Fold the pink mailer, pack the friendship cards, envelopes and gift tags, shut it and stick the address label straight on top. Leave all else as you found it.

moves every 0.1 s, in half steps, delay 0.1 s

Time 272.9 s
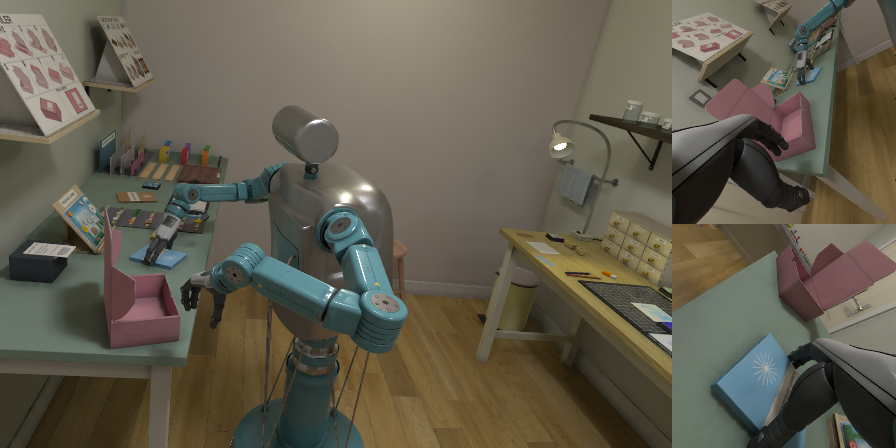C520 R386691636476597501484497401096t515483620i521610622m504609624e449648710 L451658505489599509577514438061t515491624i521416626m504416625e541624465

Ri500488503
Rt492506501i500492502m500493501
Rt484513502i500490503m500490501
Rt485510501
Rt491517503
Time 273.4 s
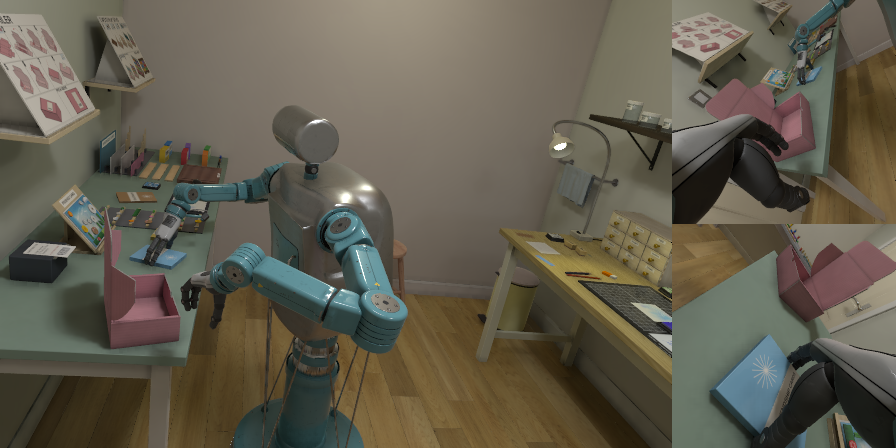C520 R386691636476597501484497401096t510485621i521606623m504606624e449648710 L451658505489599509577514438061t515491624i521416626m504416625e541624465

Rt495516504
R500502500503500500500t497518504
Rt498520504
Rt499521504
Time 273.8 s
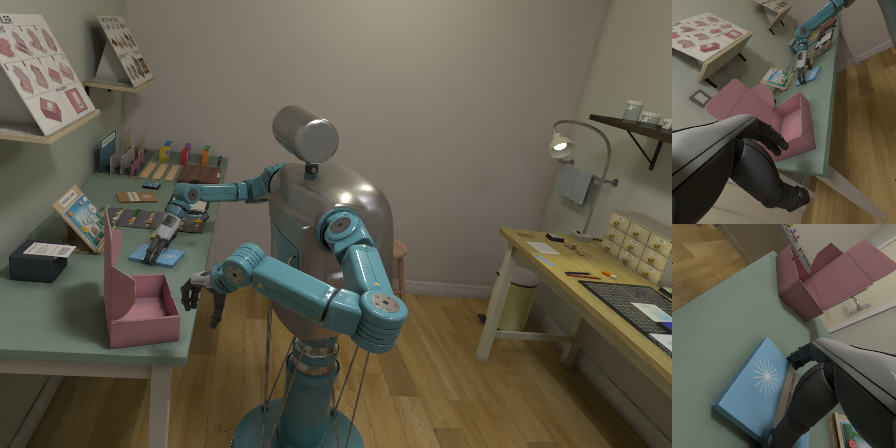C520 R386691636476597502483497401096t501485620i521605624m504605624e449648710 L451658505489599509577514438061t515491624i521416626m504416625e541624465

Rt500520504i500491502
Rm500490501
Rt501519504
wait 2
R500498500
R500492500
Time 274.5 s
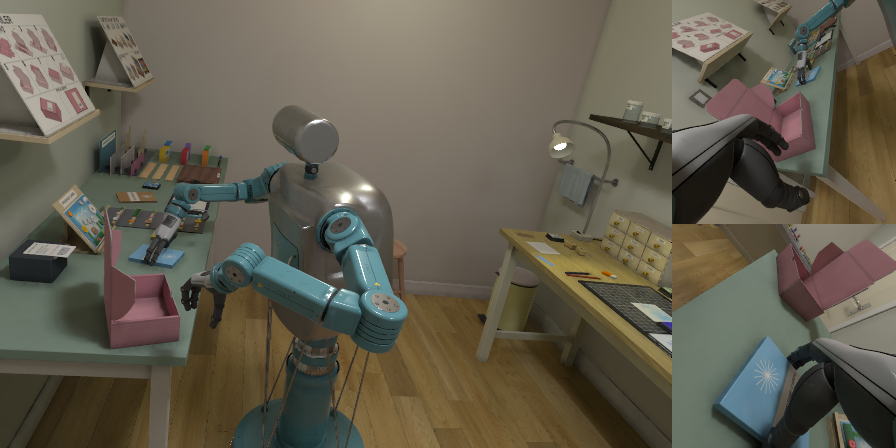C520 R386691636476597502483498401096t501487620i521606623m504607624e449648710 L451658505489599509577514438061t515491624i521416626m504416625e541624465

R500488500
R500482500
R502472499
R502462493
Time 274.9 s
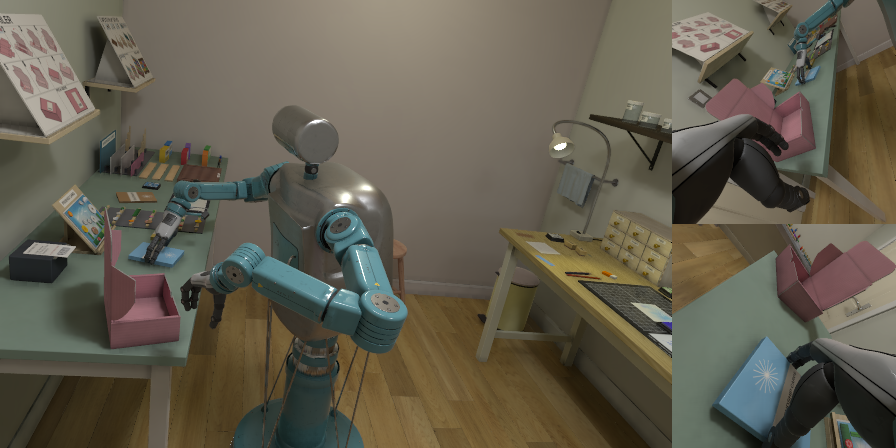C520 R386689636476597502484498401096t501488621i521606623m504607624e448647710 L451658505489599509577514438061t515491624i521416626m504416625e541624465

R511456466500508500500
R522454434500518500500
R528458416500522500500e444498471
R531464411498524501500e441534445
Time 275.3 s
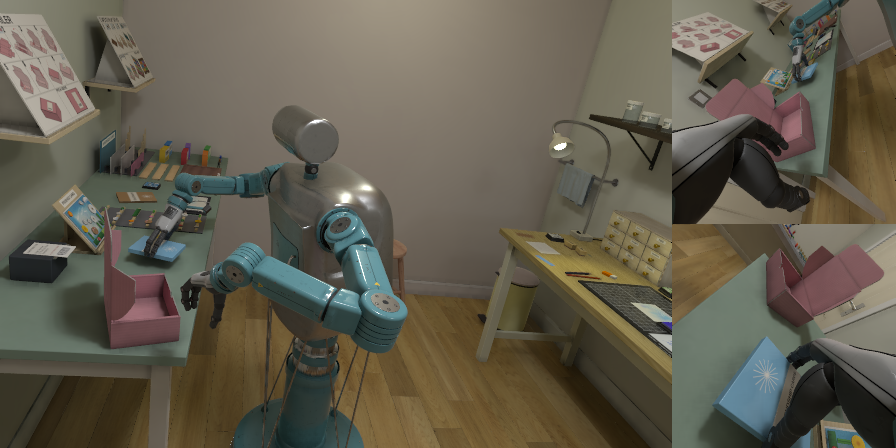C520 R388680629476597504478499403096t501488621i521606623m504607624e443643709 L451658505489599509577514438061t515491624i521416626m504416625e541624465

R532468405497526500500e438566416
R532466403497526500500e436574390
R531464401497524500500
R533464400498524501500
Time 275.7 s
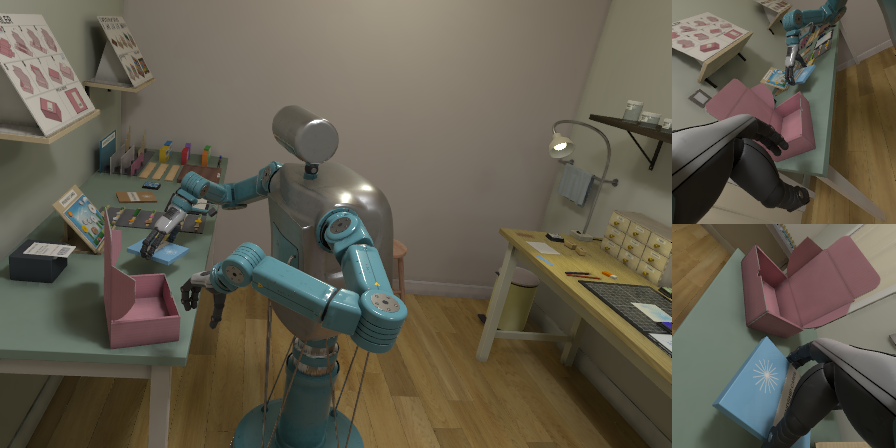C520 R395673610477597508460498408096t501488621i522606623m504607624e430654693 L451658505489599509577514438061t515491624i521416626m504416625e541624465

R534468401500526500500
R534472401500526500500e450512351
R533482400500526500500e454482365
R533492400498526501500e458462380
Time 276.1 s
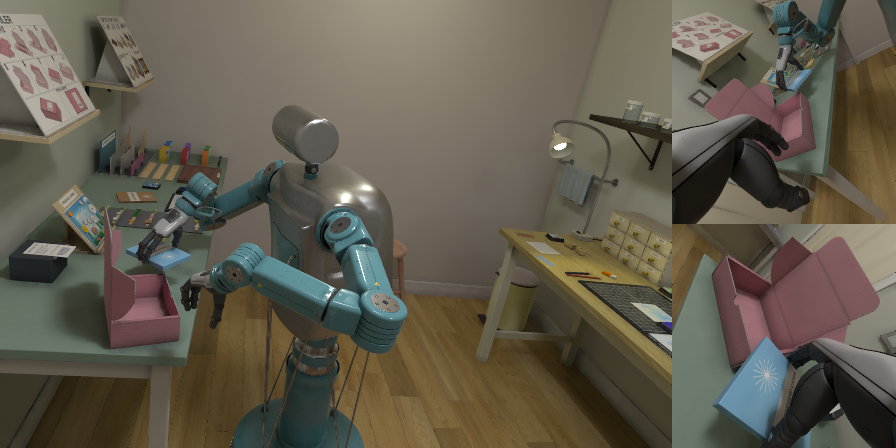C520 R401667589479597512444498417096t501488621i522606623m504607624e417661663 L451658505489599509577514438061t515491624i521416626m504416625e541624465

R531504398498528501500e467454388
R529514398499528498500e480452391
R520514397499528498500e489446393
R509512399498530501500e497442397
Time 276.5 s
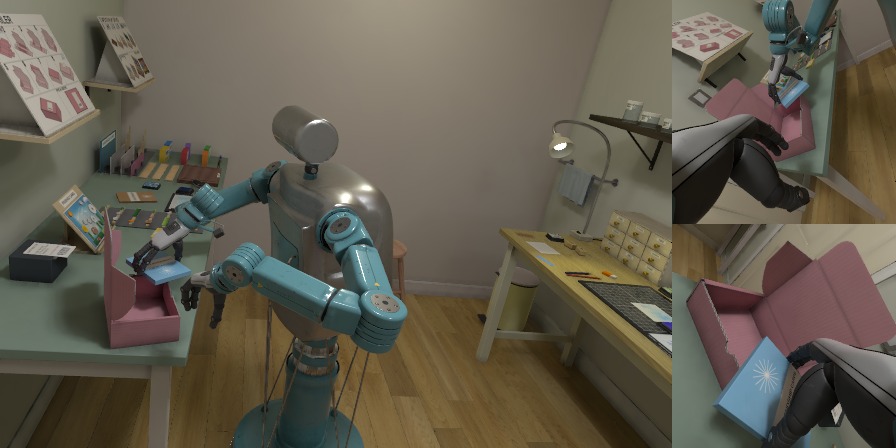C520 R407667567481597516428498430096t501488621i522606623m504607624e409652638 L451658505489599509577514438061t515491624i521416626m504416625e541624465

R492508407498530501500e502440409
R479504419497526500500e505444427
R478502443497520500500e506458449
R485500466499512498500e506472469
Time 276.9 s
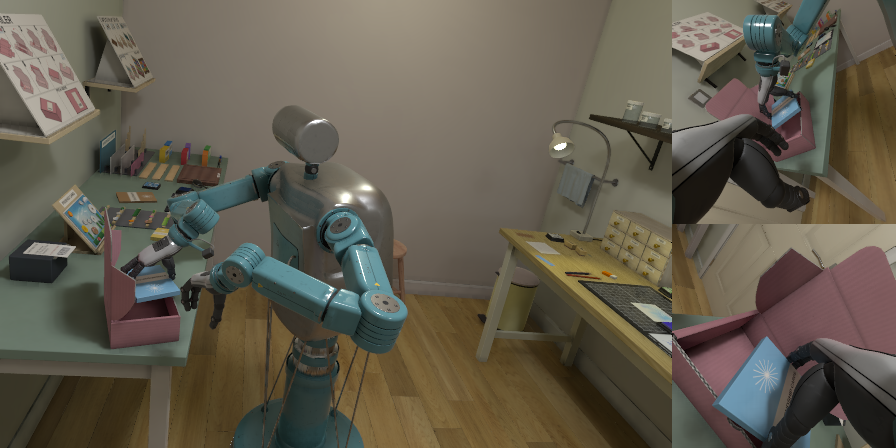C520 R406669548484597520415497447096t501488621i522606623m504607624e409640618 L451658505489599509577514438061t515491624i521416626m504416625e541624465

R492500483e503488488
Re500496497
R500502500497500500500
hold
